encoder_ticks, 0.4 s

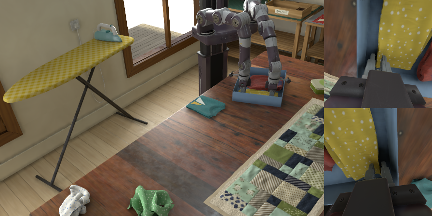R joints -10 75 -1 102 1 3 -35, 428 -127 37, 1 0 -100, 70 -72 0, 21. L joints -21 88 9 38 0 44 -115, 557 0 36, 0 0 -100, -69 72 -1, 18. Torso joints 853. Base. Camera 1905 -1280 1214, -77 30 -56, 41 91 -9
1939,2901,2034,3214,2056,2085,1647,21,1811,3047,2155,2478,2049,2554,735,18,853,0,0,2048

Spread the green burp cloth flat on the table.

1936,2848,2036,3255,2055,2095,1651,21,1813,2970,2185,2539,2049,2541,733,18,853,0,0,2048
